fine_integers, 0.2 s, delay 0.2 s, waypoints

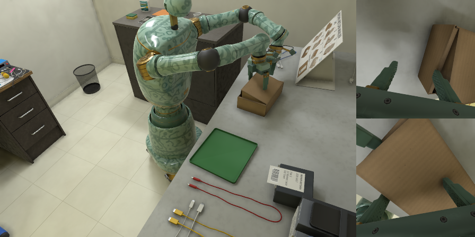R 572 21 96, 8 -2 -100, 78 -62 7, 106. L 601 164 66, -3 -31 -95, -13 -94 32, 71. Base. Camera 782 -1042 814, -42 62 -66, 87 48 -11
57221,2118,9621,27740,13512,885,10559,60054,16445,6624,28131,-1972,-146,7078,0,0,0

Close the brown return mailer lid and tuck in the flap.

56590,2136,7278,28286,13751,-142,10569,60042,16436,5396,28624,-1980,-319,7001,-2,-11,-6
